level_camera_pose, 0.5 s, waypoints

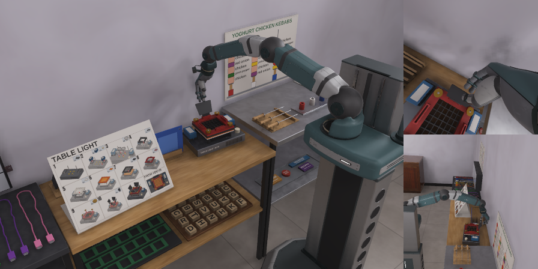R -22 840 1625, 7 92 -39, -39 39 83, 11, tips 15 34 124, 24 60 125, 6 60 125. Base. Camera 1033, -2 54 84, 100 3 0
R494710656507592461461539583011t500500500i500500500m500500500 B500500500

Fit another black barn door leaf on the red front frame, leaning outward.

R494707657507592461461539583011m500499500
